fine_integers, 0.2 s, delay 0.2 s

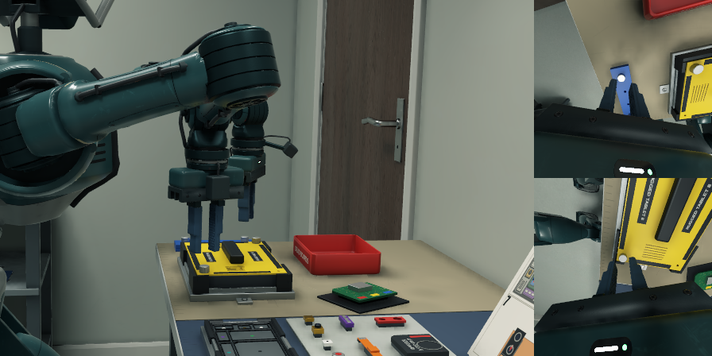R 301 -93 86, -1 -1 -100, 92 40 -1, 23. L 420 233 72, 0 1 -100, -43 -90 -1, 22. Base. Camera 160 -1318 371, 19 97 -14, 98 -19 3
30092,-9252,8647,-17209,-26259,164,2252,41996,23262,7176,-30547,6928,-22,2250,0,0,0

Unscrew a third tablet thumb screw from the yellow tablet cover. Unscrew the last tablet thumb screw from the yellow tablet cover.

30095,-9243,8651,-17212,-26259,160,2252,41959,21270,9605,-25161,18712,83,2250,-11,-11,0
